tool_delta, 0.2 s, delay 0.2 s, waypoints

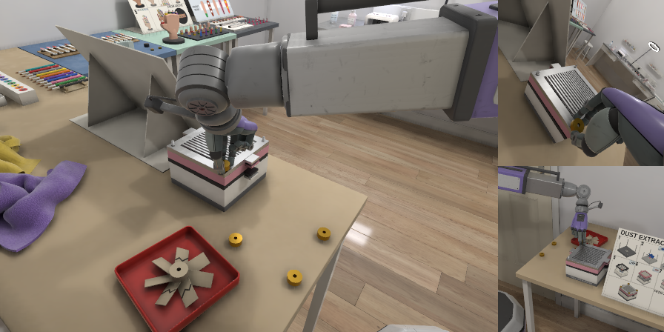R -33 338 478, -1 100 0, 28 1 96, 17, tips 14 31 122, 24 64 123, 6 62 123, -8 29 65, -17 31 56. Base. Camera 1216, 3 58 81, 100 -5 0

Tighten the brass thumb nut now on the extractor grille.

R502500499499499577486t503519493i498492498m500490496r500500498l501500501 B500500500
